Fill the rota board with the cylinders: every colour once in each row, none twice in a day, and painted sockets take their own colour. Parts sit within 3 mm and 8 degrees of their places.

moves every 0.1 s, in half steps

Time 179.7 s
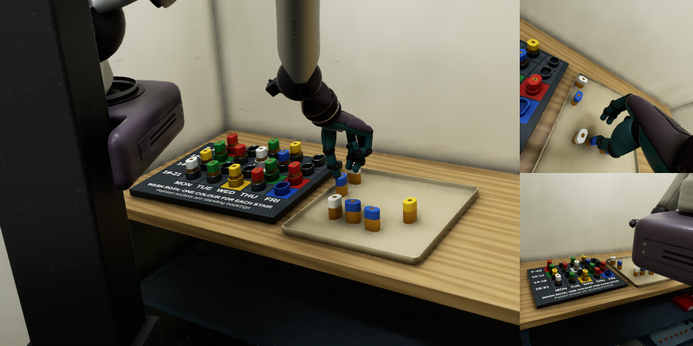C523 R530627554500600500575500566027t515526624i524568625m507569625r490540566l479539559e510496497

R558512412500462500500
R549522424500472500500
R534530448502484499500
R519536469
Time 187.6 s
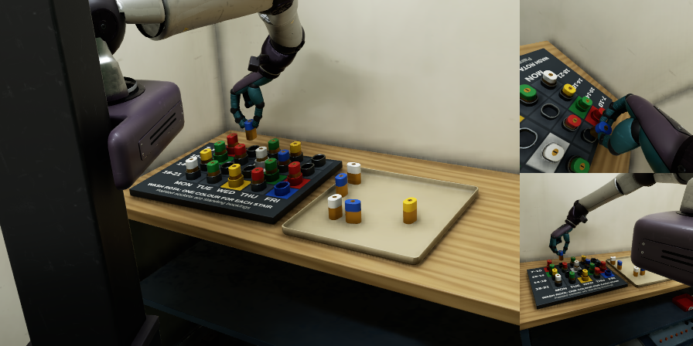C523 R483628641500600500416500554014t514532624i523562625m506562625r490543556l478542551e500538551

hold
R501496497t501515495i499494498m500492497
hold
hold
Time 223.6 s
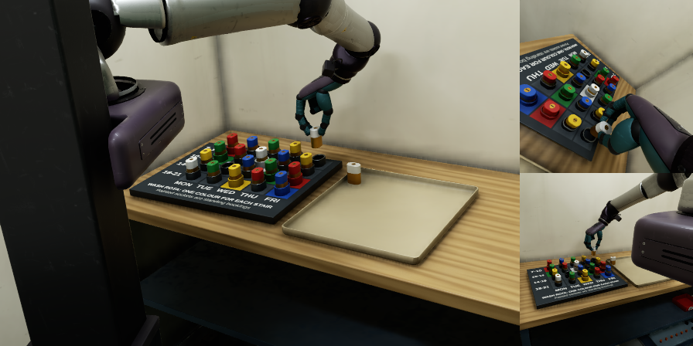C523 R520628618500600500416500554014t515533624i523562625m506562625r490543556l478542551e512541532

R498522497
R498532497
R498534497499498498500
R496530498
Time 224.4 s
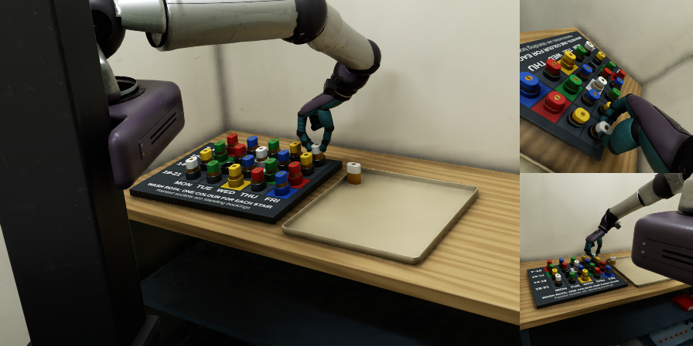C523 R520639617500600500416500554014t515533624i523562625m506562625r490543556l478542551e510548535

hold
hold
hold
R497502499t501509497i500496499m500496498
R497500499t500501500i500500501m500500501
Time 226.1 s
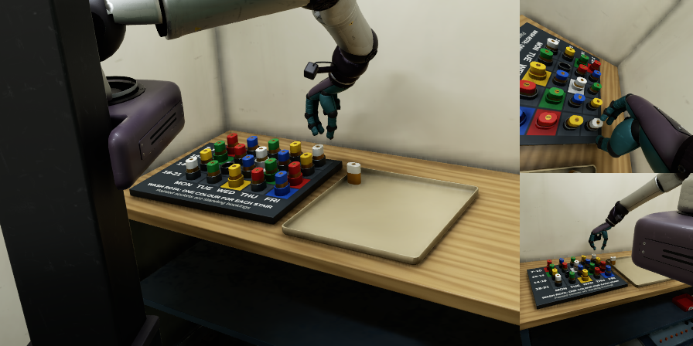C523 R524628612500600500450501586027t515526625i524568626m506568626r490540563l479539558e517532519

R512494481502546499500l500500502
R512494481500546500500r500500502
R513494480500546500500
R512496481500546500500
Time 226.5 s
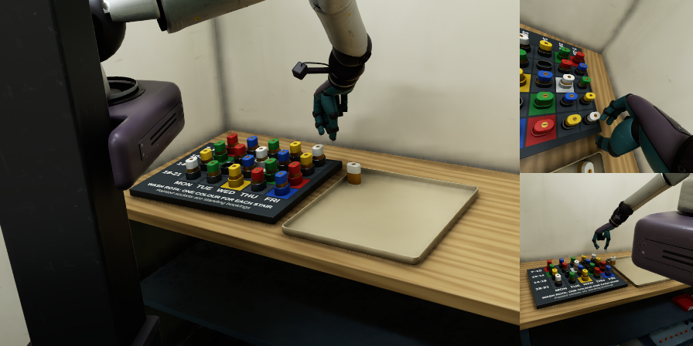C523 R527627609500600499476501597027t515526625i524568626m506568626r490540566l479539559e517524515

R512498481500548500500
R512498481502548499500
R512498481502546499500
R512498481500546500500
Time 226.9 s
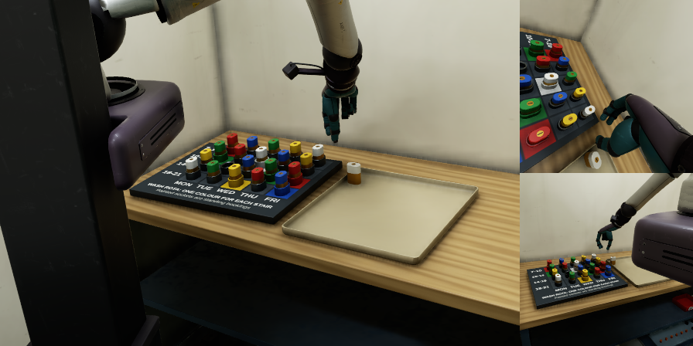C523 R529627606500600500504500600027t515526625i524568626m506568626r490540566l479539559e515516516

R513498480500546500500
R513500483499546498500
R512500481499546498500
R512500481499546498500
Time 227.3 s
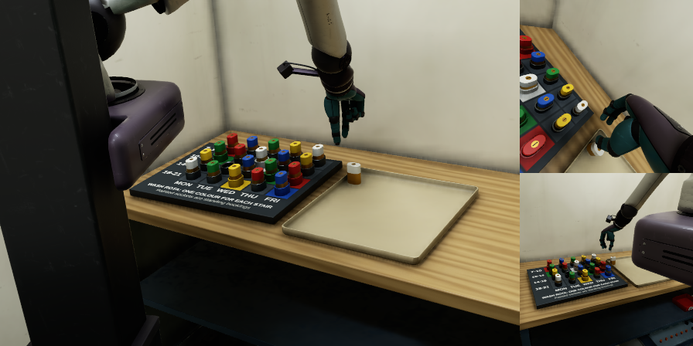C523 R532627603500600500532500595027t515526625i524568626m506568626r490540566l479539559e510507524

R515500479500548500500
R517504478500546500500
R521510473500544500500
R524518471499538498500
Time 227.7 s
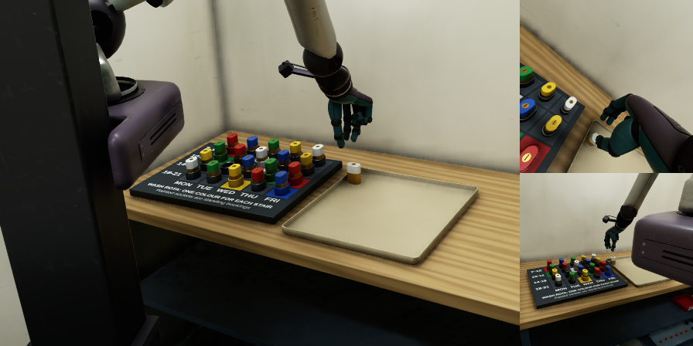C523 R535629599499600500557500582027t515526625i524568626m506568626r490540566l479539559e502501533

R519528474499526498500
R512534481
R505532490
R501522494
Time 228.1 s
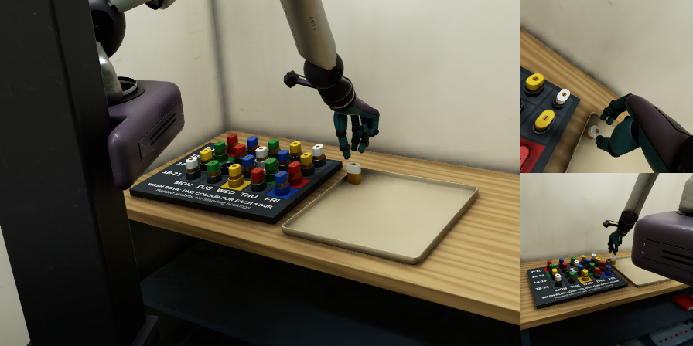C523 R538634596500600500564500577027t515526625i524568626m506568626r490540566l479539559e502504537

R499512498
hold
hold
hold
R498510497
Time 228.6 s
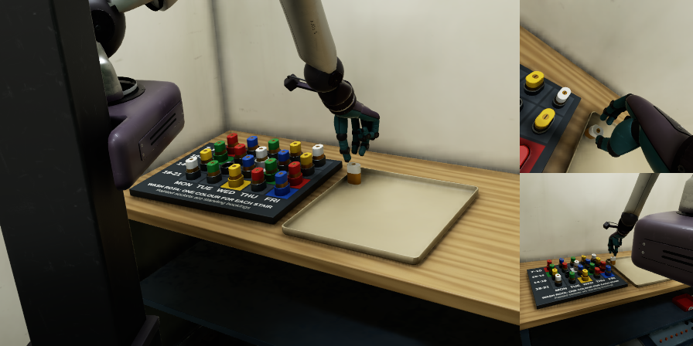C523 R538635596500600500563500577027t515526625i524568626m506568626r490540566l479539559e502506537

R498522497
R498530497
R499532498
R500526500
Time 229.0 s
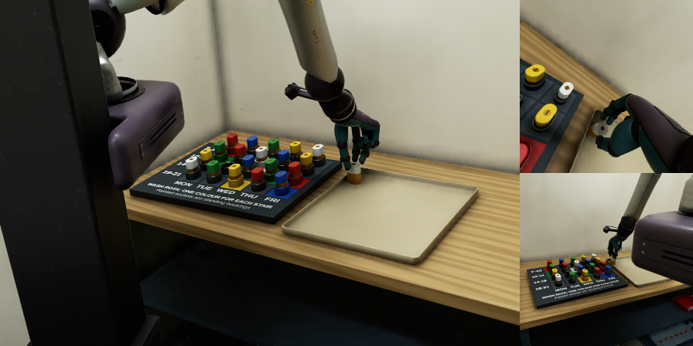C523 R538641596500600499563500577027t515526625i524568626m506568626r490540566l479539559e503509538

R497522499
hold
hold
R499500498
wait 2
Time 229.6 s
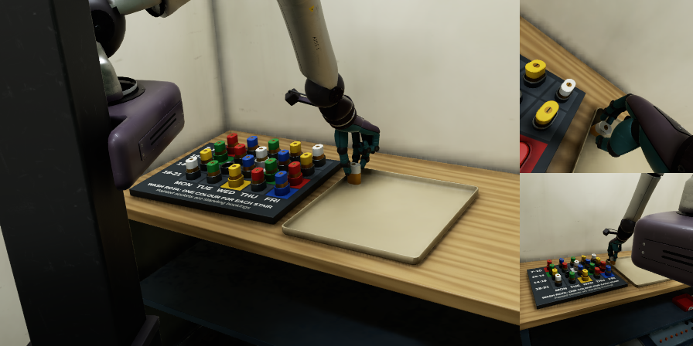C523 R538643596500600500563500577027t515526625i524568626m506568626r490540566l479539559e504512538

Rt500506500i500494500m500495500
hold
Rt500506500i500494500m500494500
Rt500503499i499498499m500498499
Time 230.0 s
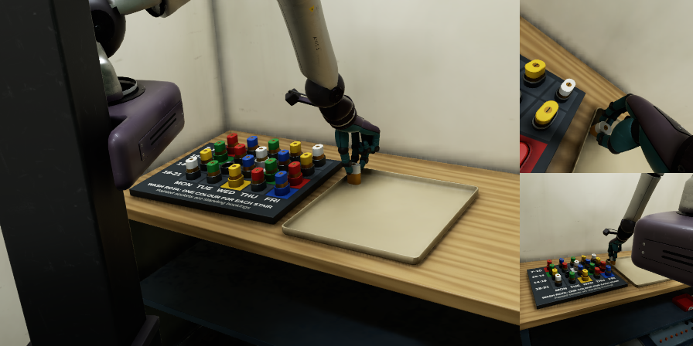C523 R538643596500600500563500577017t515531625i524563626m506563626r490540566l479539559e504512538

Rt501509497i499496498m500496498r500500498l500500499
Rt501515495i499493498m500494497r500500497l501500497
R499494498t501516495i499492498m500493497
R499474498t501516494i498491497m500492496r500500497l501501497
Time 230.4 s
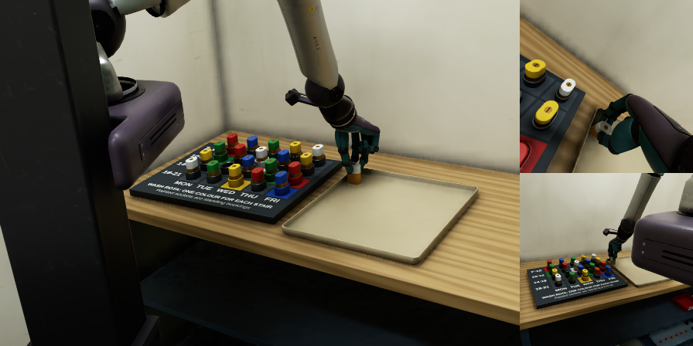C523 R538643596500600500563500577015t515533624i524562625m506563625r490540563l479539557e504512538

R497452499m500492497r500500497
R491424501502494499500t501516495l500500498
R483410503502488499500i499491497r500500497l500500498
R469416508500474500500t502518494i499490497m499491496l500500498
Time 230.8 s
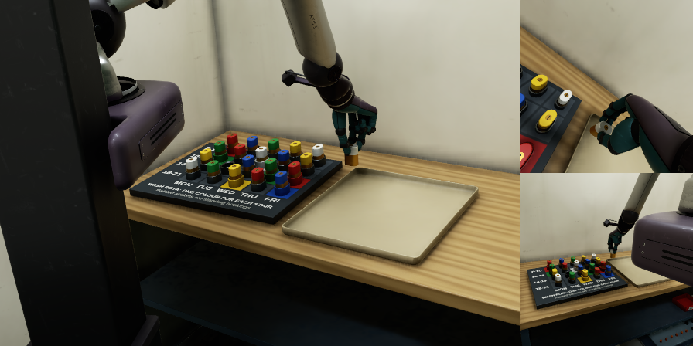C523 R536630597501600500560499580014t515533624i523562625m507562625r491540560l479540554e502503536

R455438512500464500500i499491497r500501497l500501498
R446460515500456500500t502517495m499492497l500501498
R440474517500454500500t502516495r499501498
R438484518500454500500i499492498l500501499
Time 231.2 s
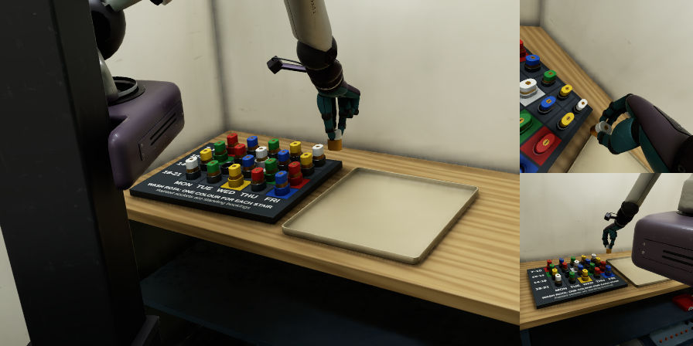C523 R527623600501600500537500593014t515533624i524562625m506562625r490541557l479541552e504498527

R436490519500454500500m500493497r499501499l500501499
R436494519501454502500t501515495
R435496520501452502500t501514496r500501499
R436496519501454502500t501513496i499493498m500494498r500501499
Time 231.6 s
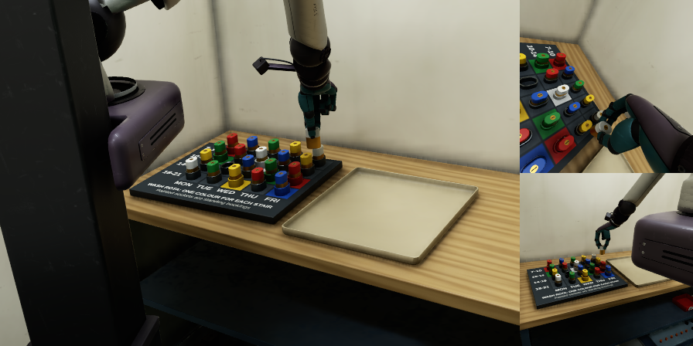C523 R516623603500600500510500600015t515532624i524562625m506562625r490542556l478542551e508502521

R436496519500454500500
R436494519500454500500t501512496
R433496518500454500500i499494498
R433496518500454500500t501511497
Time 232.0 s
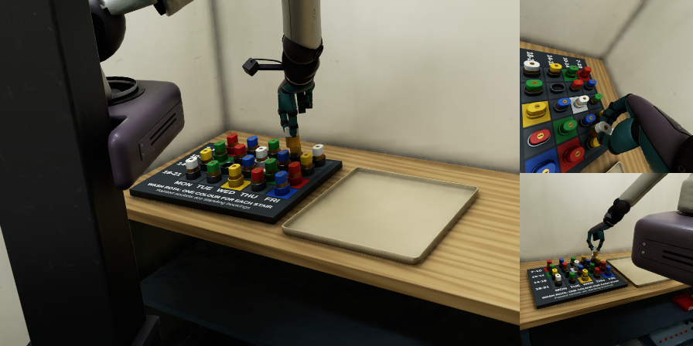C523 R506622606501600500485500599015t515532624i524562625m506562625r490543556l478542551e512507518

R433496518501454502500m500495498
R435496520501454502500t501512497m500494498
R435496520500454500500
R435496520500454500500e502532522
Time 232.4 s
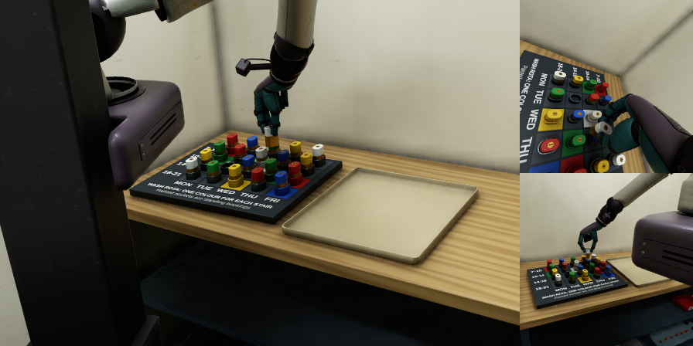C523 R494622610501600500455500589015t515532624i524562625m506562625r490543556l478542551e514514518

R435496520500452500500e500532526
R433496518501454502500t501511497m500495498e499534529
R433498518501454502500t501510497i499495499
R435498517500454500500
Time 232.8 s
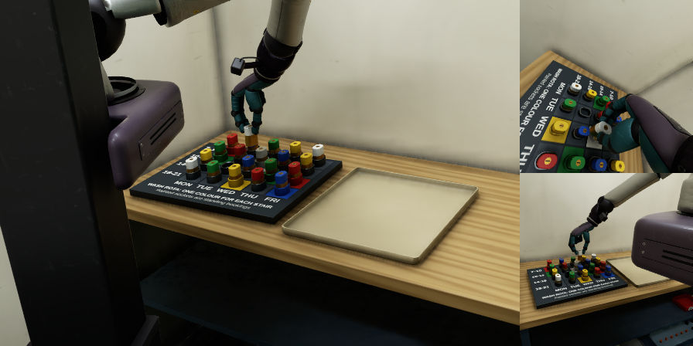C523 R483622614500600500432500573015t515532624i524562625m507562625r490543556l478542551e514519523

R433500518500454500500
R433504521500460500500t501509497m499496498
R432510519500470500500i499496498
R446520515500482500500
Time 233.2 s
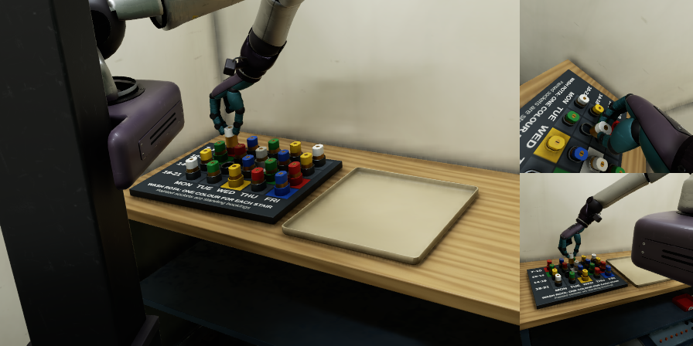C523 R471623618500600500417500556015t515532624i524562625m506562625r490543556l478542551e511524531

R463526509t501510497i499495498
R483526503t501513496i499493498m500494497
R493520500t502515495i499492498m500493497
Rt502516495
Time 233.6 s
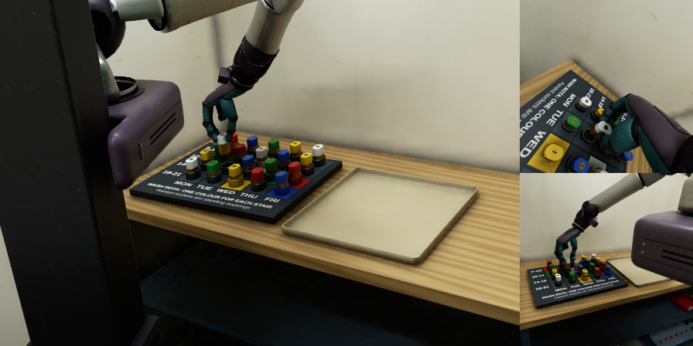C523 R468628618500600500416500554015t515532624i524562625m506562625r490543556l478542551e510527535

Rm500493497
hold
Rt501515495
hold
R499500498t501514496m500493498
R501510497
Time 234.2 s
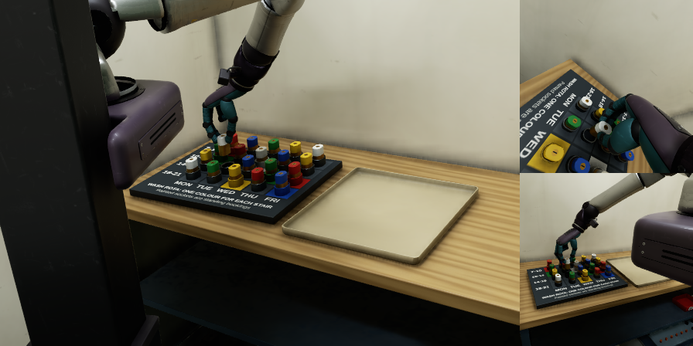C523 R468628618500600500416500554015t515532624i524562625m506562625r490543556l478542551e510528535

R501524497500502500500
R501532497t501513496m499494497
R499534498i499494498
R499532498t501512496
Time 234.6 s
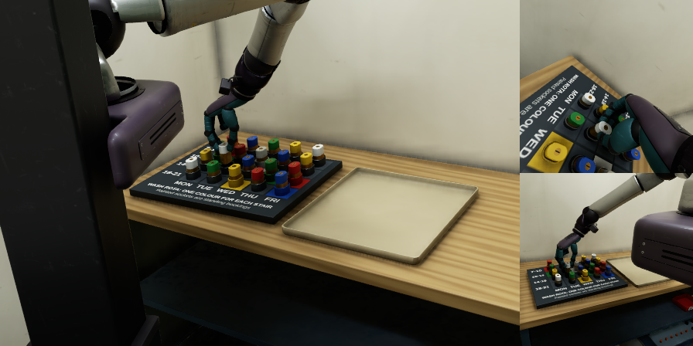C523 R468633618500600500417500555015t515532624i524562625m506562625r490543556l478542551e510531535

R499530498t501512497m500495498
R499528498
R499528498
R499518498
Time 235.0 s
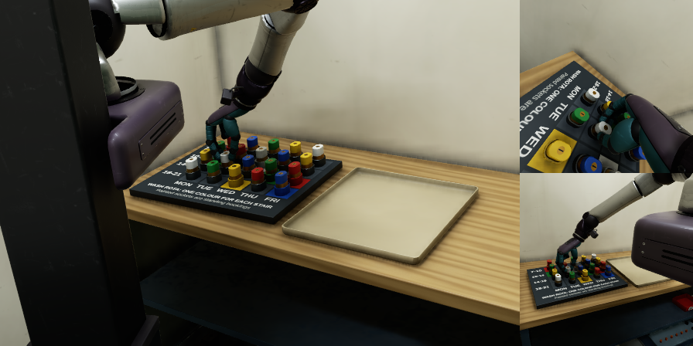C523 R468639618500600500417500555015t515532624i524561625m506562625r490543556l478542551e510535536

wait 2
Rt501509498i499496499m500496499
R497500499t500503500i500499500m500499500
R496496498t500499500i500501500m500501500
R498490497t500497500i500503500m500503500
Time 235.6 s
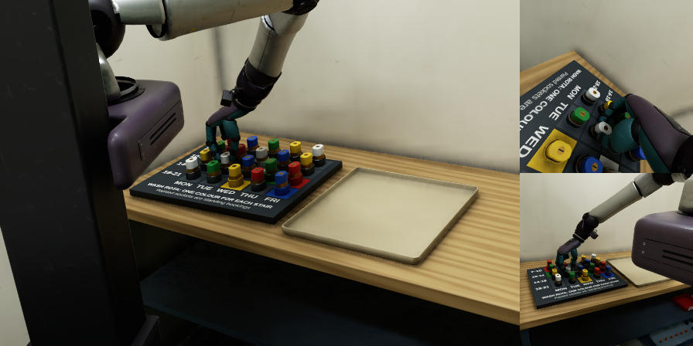C523 R468639618500600500417500555017t515530625i524562625m506562625r490543556l478542551e510536537

R498474497t500496499i500505500m500506500
R499454498t500483499i500516500m500516500r500500503l500498504
R500426496t500480499i500520500m500519500r500499504l500499503
R498404489t500485500r500498507l501498506
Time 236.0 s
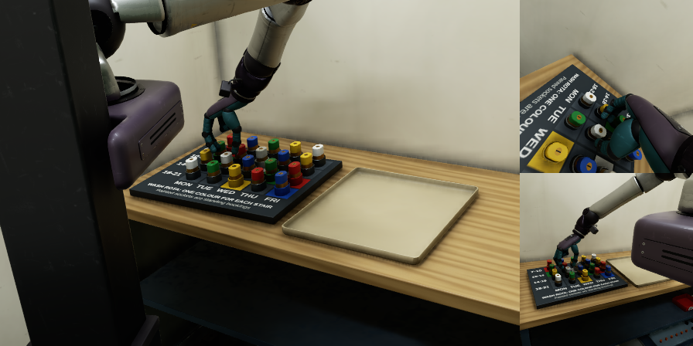C523 R468633618500600500417500555046t515516624i524577625m506577625r490542558l478540554e510531535

R496392479m500507500r500499504l501499504e505420466
R494392468r500501503l500500503e506422456
R493406462r500500502l500500502
R494424461r500500502
